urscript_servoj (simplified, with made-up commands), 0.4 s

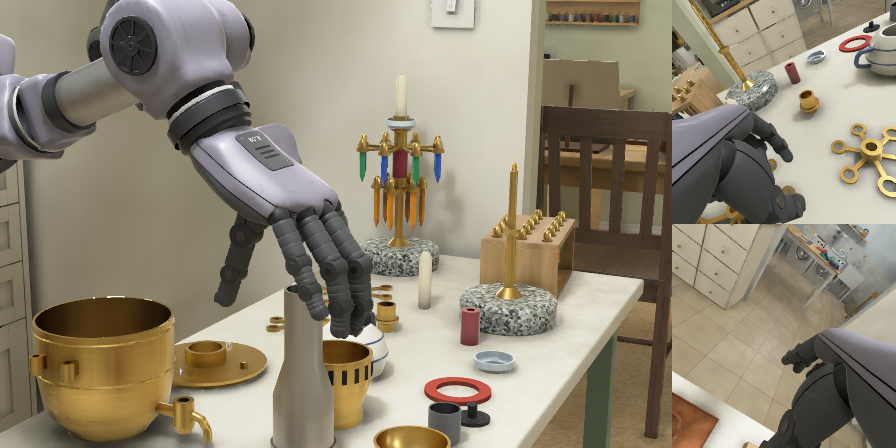R joints 25 25 86 26 -74 -2, 600 -440 270, 0 0 -100, 100 0 0, 96, tips 15 -12 123, 26 105 124, 5 106 125, -16 106 122, -40 102 103. L joints -48 17 113 8 -27 25, 205 327 61, 3 -19 -98, -98 -18 0, 21, tips 15 -21 124, 23 -72 125, 5 -44 74, -11 -40 66, -27 -38 60. Torso joints 706. Base. Camera 989 -1107 506, -45 86 -22, 88 47 1
right: servoj([0.4404, 0.4408, 1.4975, 0.4473, -1.2987, -0.0327])
right: rq_move(0)
right: set_thumb([0.015, -0.012, 0.123])
right: set_index([0.026, 0.105, 0.124])
right: set_middle([0.005, 0.106, 0.125])
right: set_ring([-0.016, 0.106, 0.122])
right: set_little([-0.040, 0.102, 0.103])
left: servoj([-0.8299, 0.3001, 1.9723, 0.1367, -0.4662, 0.4350])
left: rq_move(198)
left: set_thumb([0.015, -0.021, 0.124])
left: set_index([0.023, -0.072, 0.125])
left: set_middle([0.005, -0.044, 0.074])
left: set_ring([-0.011, -0.040, 0.066])
left: set_little([-0.027, -0.038, 0.060])
set_torso([0.706])
set_base([0.000, 0.000, 0.0000])

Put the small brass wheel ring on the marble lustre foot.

right: servoj([0.4393, 0.4407, 1.4984, 0.4482, -1.2993, -0.0321])
left: servoj([-0.7071, 0.2251, 2.0195, 0.6341, -0.6827, -0.1563])
left: rq_move(197)
left: set_middle([0.005, -0.043, 0.075])
left: set_ring([-0.011, -0.040, 0.067])
